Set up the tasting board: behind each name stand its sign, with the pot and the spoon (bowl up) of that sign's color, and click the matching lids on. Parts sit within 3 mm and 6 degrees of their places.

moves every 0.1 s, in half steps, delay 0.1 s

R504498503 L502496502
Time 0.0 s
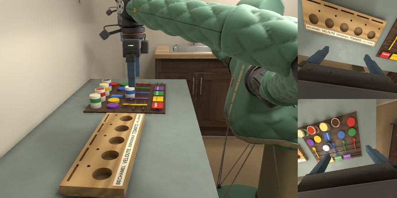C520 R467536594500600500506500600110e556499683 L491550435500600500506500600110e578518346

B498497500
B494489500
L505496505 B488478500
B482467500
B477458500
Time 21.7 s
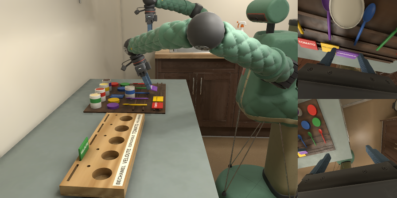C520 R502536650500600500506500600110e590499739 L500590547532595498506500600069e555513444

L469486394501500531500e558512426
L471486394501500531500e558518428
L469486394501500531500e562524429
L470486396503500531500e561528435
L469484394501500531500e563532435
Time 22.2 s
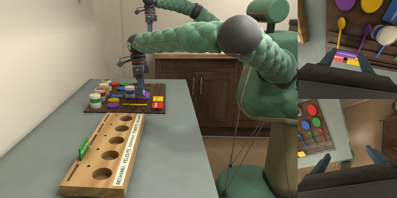C520 R502536650500600500506500600110e590499739 L491587518503600500506499600069e575518421

L470484396501500531500e563536439
L471484394501500531500e564538443
L470482396501500531500e563542447
L470482398501500531500e561546451
L468482396501500533500e560550455
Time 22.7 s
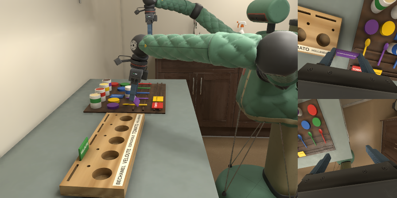C520 R502536650500600500506500600110e590499739 L482584489475597502507499600069e595529404

L470482398501500533500e559548461
L468484396501500533500e556552465
L466488399501500531500e549546471
L459496402501500531500e542544476
L455502402501500533500e535542481
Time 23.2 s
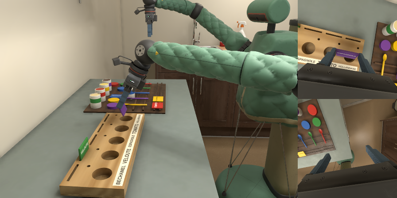C520 R502536650500600500506500600110e590499739 L474581463451587504507500600069e609541396

L453508405501500533500e531538485
L452512409501500531500e522532489
L455514416501500529500e511528494
L461514427502500525500e505520497
L472510449501500518500e498510500
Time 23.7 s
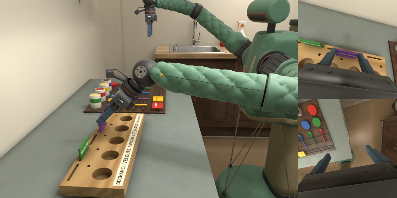C520 R502536650500600500506500600110e590499739 L460584437428569505508500600069e619552391

L483508467500500512500e494506501
L492504485501500506500e491496503
L498502498e491494503
L502498502
hold
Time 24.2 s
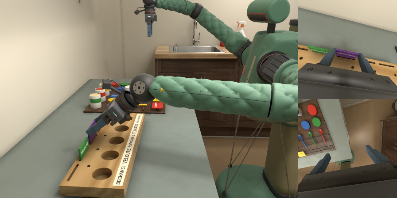C520 R502536650500600500506500600110e590499739 L455587428422562506508500600069e621554391

hold
hold
hold
L503494505
L503494507
L503494507
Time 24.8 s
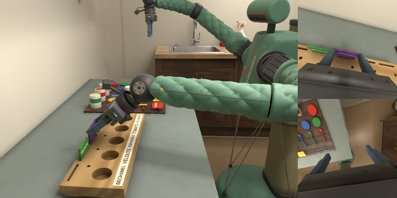C520 R502536650500600500506500600110e590499739 L456587429422562506508500600069e621554391

hold
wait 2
L502498500
L502500500
L502504502
L502508502
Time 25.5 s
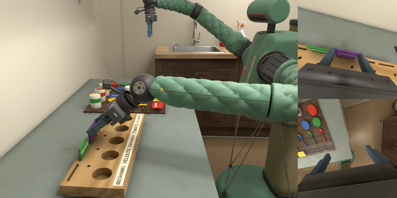C520 R502536650500600500506500600110e590499739 L456588429422562506508500600069e621554391

L504510503
L504510501e488508502
L502508502
L502504502500500500510
L502498502500500502509
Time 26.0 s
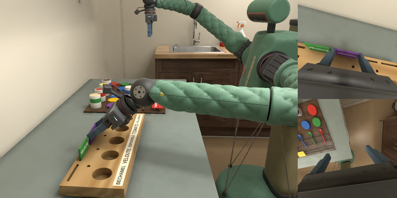C520 R502536650500600500506500600110e590499739 L456591429422562506508500600069e621556391

hold
L504496503
L504494503
L508490501
L512486502
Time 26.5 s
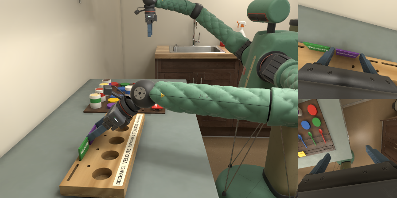C520 R502536650500600500506500600110e590499739 L456591429421561506508500600078e621556390

L521480505499500496500
L530474513499500492500
L536470528500500486500
L538472543499500480500
L535478556497500471500
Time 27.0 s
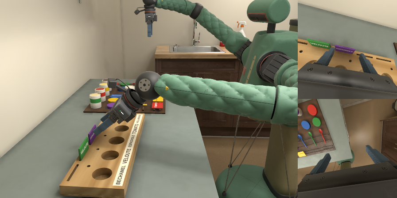C520 R502536650500600500506500600110e590499739 L463586433427568506508500600078e623556390

L536484567498500465500
L535486574498500463500e442450521
L535486572498500463500e439444525
L535484572496500463500
L535488571496500461500
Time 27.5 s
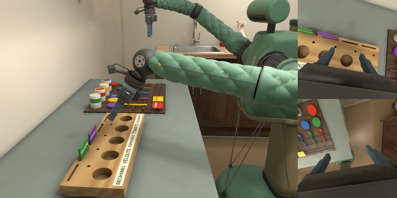C520 R502536650500600500506500600110e590499739 L472583451452588504507500600078e611545395

L535494571498500461500
L537502575498500461500
L537510573498498463500e433454540
L535514571498500463500
L535514571498500463500
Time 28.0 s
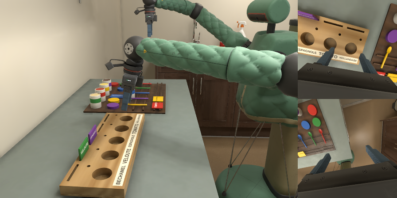C520 R502536650500600500506500600110e590499739 L481584470485599501506499600078e595533403

L537518571498500463500
L537514571498500463500
L537514573498500463500e426470555
L537512573498500463500
L537508573498500463500
